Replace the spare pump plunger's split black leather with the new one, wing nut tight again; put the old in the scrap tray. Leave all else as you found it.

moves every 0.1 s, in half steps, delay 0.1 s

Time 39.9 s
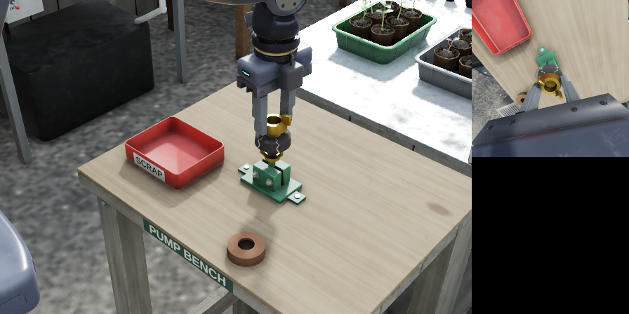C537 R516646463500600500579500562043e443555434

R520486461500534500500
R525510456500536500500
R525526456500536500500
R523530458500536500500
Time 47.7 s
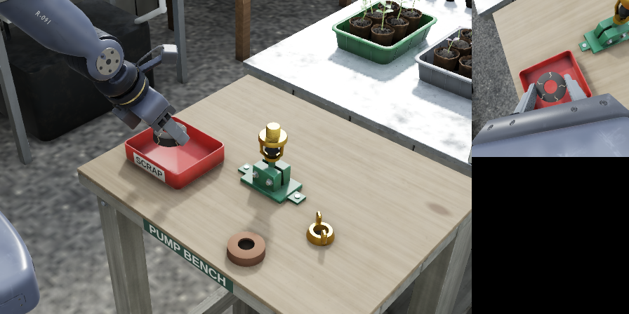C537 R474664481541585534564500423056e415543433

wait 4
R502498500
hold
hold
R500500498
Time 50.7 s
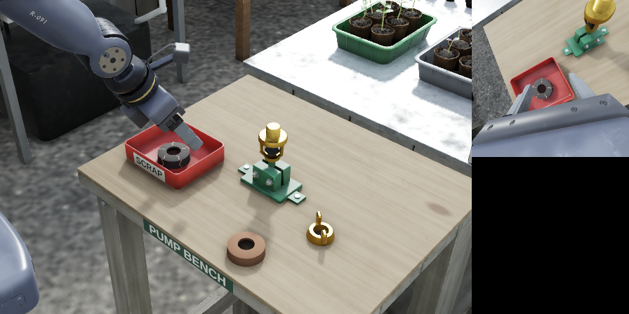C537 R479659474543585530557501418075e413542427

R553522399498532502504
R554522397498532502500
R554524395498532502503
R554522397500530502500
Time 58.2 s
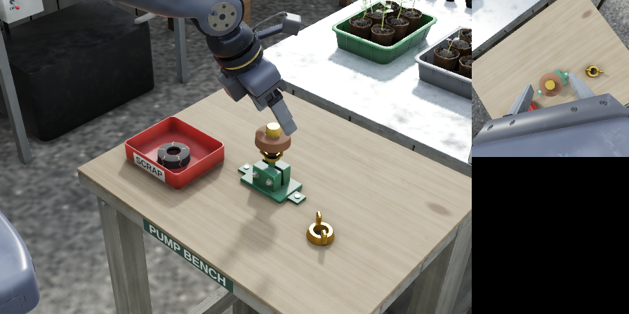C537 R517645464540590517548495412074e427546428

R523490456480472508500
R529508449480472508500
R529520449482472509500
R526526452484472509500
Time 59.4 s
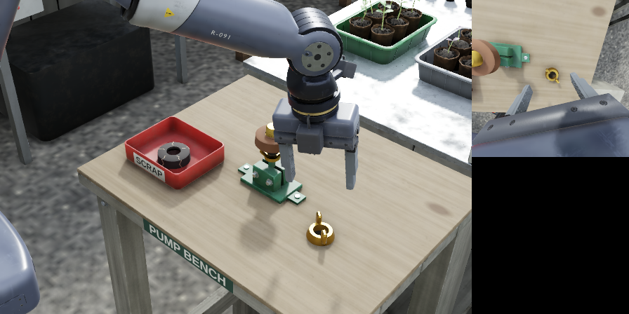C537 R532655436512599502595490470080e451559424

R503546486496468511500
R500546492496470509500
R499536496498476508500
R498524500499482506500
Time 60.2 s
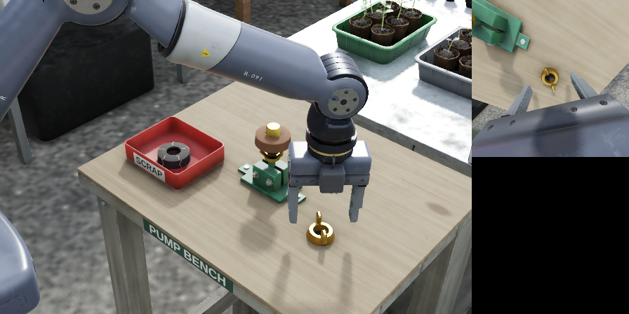C537 R533669433500600500600500502080e461568423

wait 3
R498498500
hold
hold
R498518500500500500493
R496536501500500500484
R496540501
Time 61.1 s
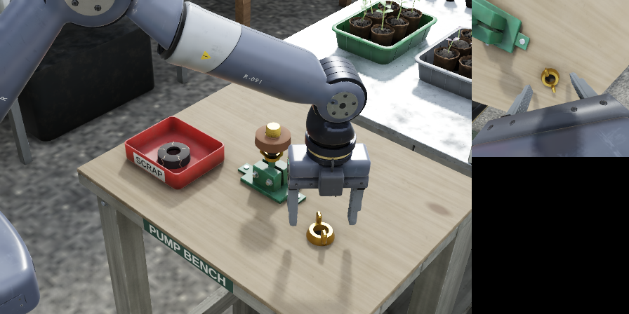C537 R533672433500600500600500502074e461569424

R498530500
R500516498
hold
hold
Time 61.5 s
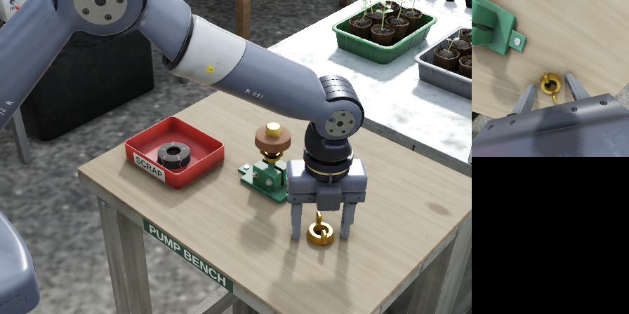C537 R533677433500600500600500502064e464571424

R498498500500500500460
R498500500500500500460
R498500500500500500460
R498500500500500500460
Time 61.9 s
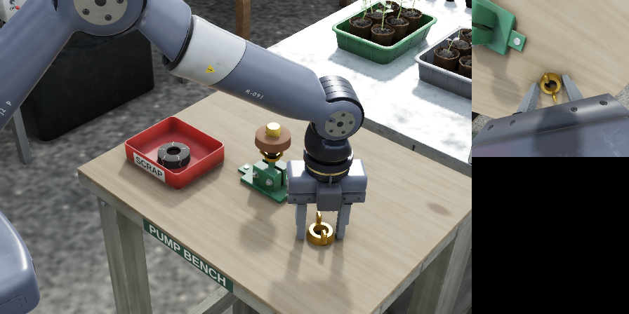C537 R533678433500600500600500502045e464572424

R498498500500500500490
R498498500500500500490
R498498500500500500490
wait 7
R498470502500488500500
R497442504500478500500
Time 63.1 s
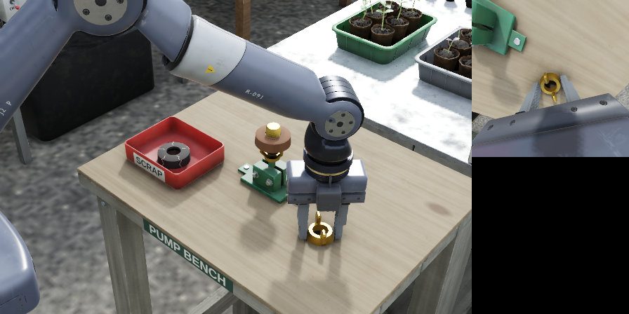C537 R533678433500600500600500502043e464572424

R494430509498470498500
R489436514498466500500
R485440522500464500500
R485446525500462500500
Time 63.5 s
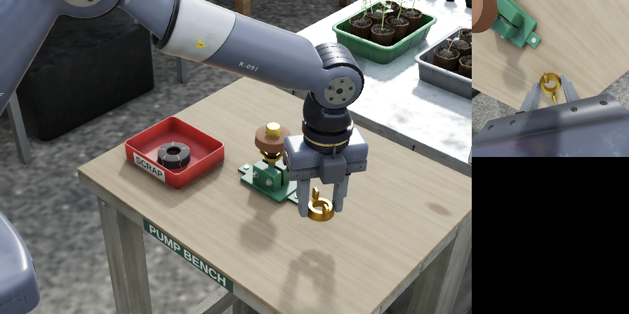C537 R532665435500600499597500523043e459566424

R482452529500462500500
R479458532500464500500
R476464536500464500500
R476468538500464500500
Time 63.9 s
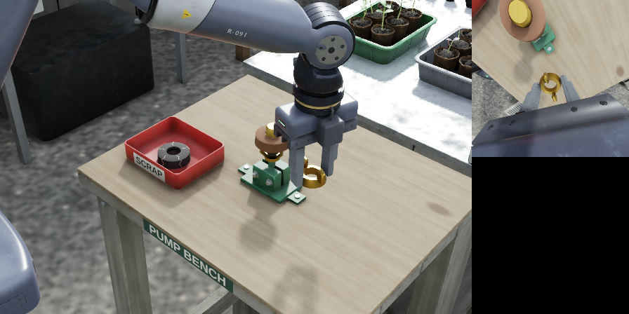C537 R528654441500600500587500550043e453561427

R478470538500464500500
R476472538500464500500
R475470540502464500500
R475470540502464500500
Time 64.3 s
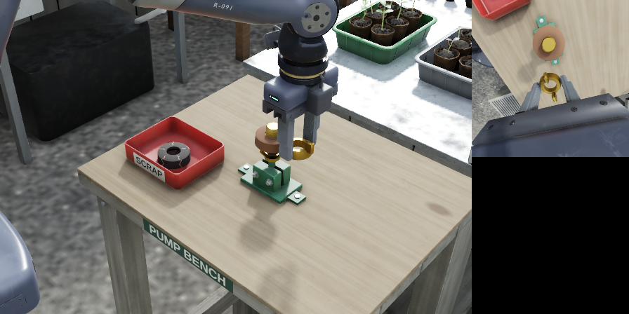C537 R523648450500600499570500572043e448557430

R476472538500464500500
R476474538500464500500
R478484538500466500500
R479496534500468500500
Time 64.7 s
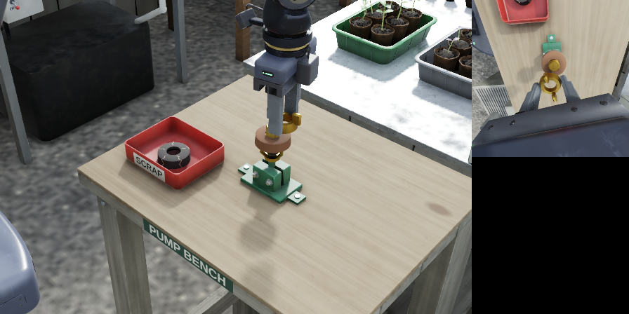C537 R518642458500600500547500588043e443555432

R485510522500474500500
R494518509500482500500
R498514502
R498504500500498500500
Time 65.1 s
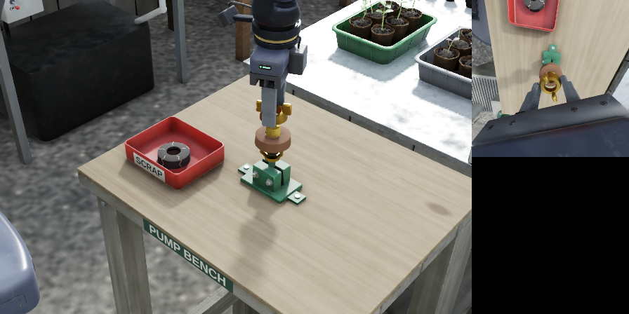C537 R515644464500600500529500596043e442555434

hold
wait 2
R500506498
R500514498502500498500
R500516498
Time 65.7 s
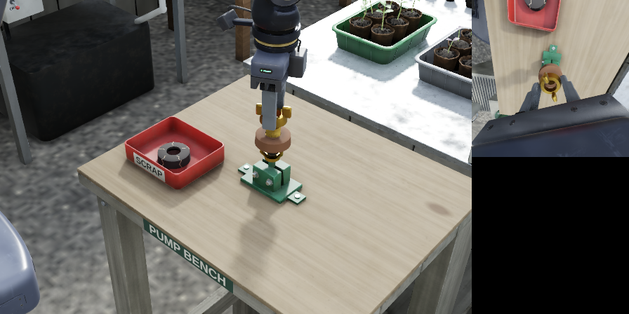C537 R515645464500600500528500596043e443555435

R498512498
R498510498
R500508498
R500506498
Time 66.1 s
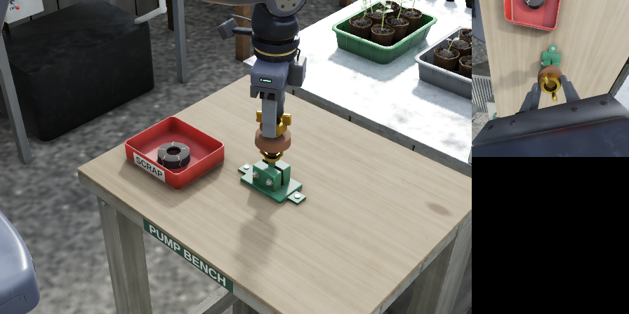C537 R515648464500600501528499596043e444556435

hold
hold
R498502498500542500500
R498502498500586502500
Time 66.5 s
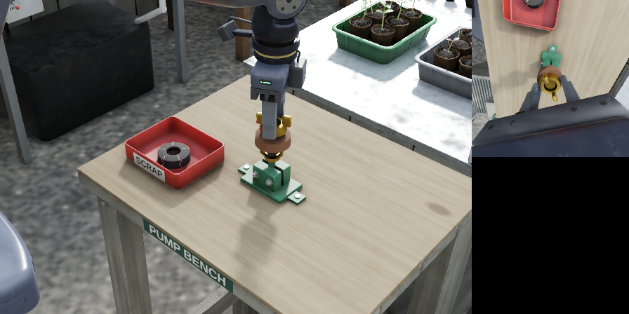C537 R515649464500600501531499595043e444556435

R498502498500602502500
R499502496500604502500
R499502496500604502500
R499502496500604502500
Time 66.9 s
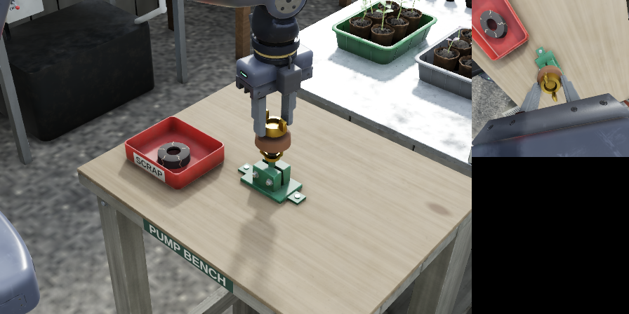C537 R515649464500600501588499548043e444556435

R499502496500606502500
R499502496500604502500
R499502496502602502500
R498502498502602502500
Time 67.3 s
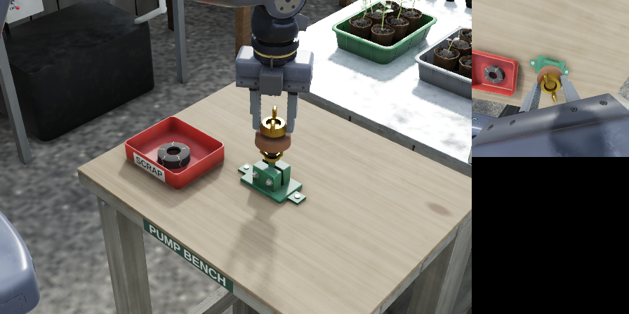C537 R516649464501600500596499472043e444556435

R498502498501604504500
R498502498501604504500
R498502498502604502500
R498500498502604502500
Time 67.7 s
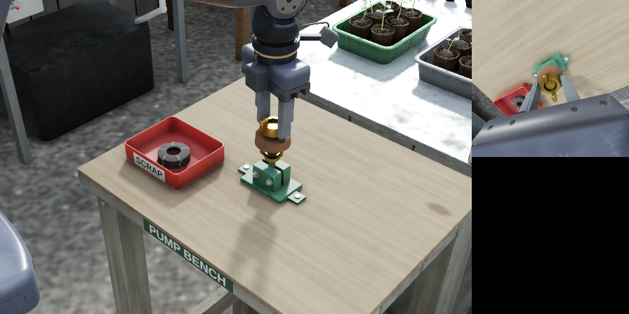C537 R515649464500600500549500413043e444556435

R498500498502604502500
R498500498502604500500
R498500498502602500500
R498500498504602501500
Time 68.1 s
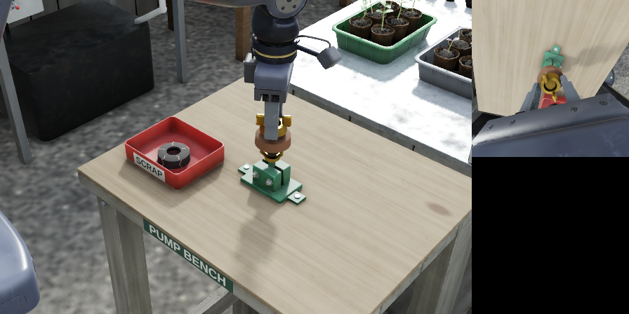C537 R516649464500600499474499404043e444556435

R498500498504604501500
R498500498502606500500
R498500498502604500500
R498500498502604500500
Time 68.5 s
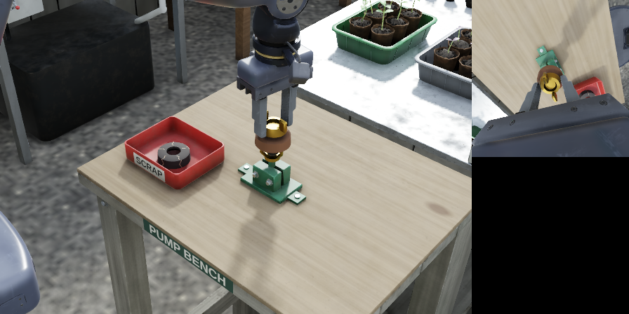C537 R515649464500600500419500441043e444556435

R498500498502604500500
R498500498500602500500
R498500498500602500500
R498500498500604500500
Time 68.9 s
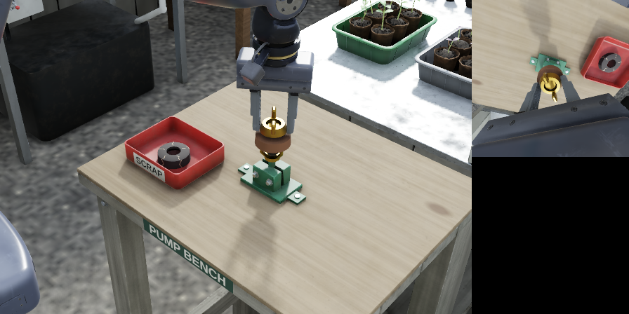C537 R515649464500600500403500525043e444556435

R498500498502602502500
R498500498502594502520
R498500498500560502500
R498500498500520500500
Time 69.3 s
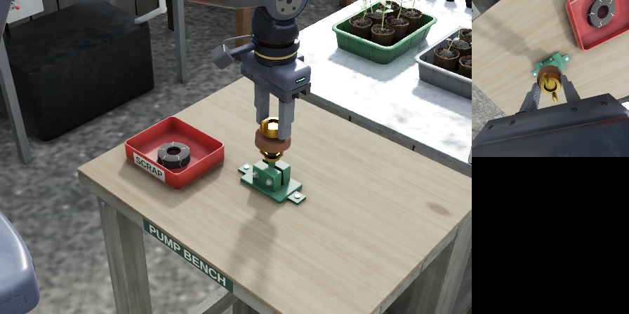C537 R515650464500600500443500582048e444556435

hold
hold
hold
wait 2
R498500500500454500500
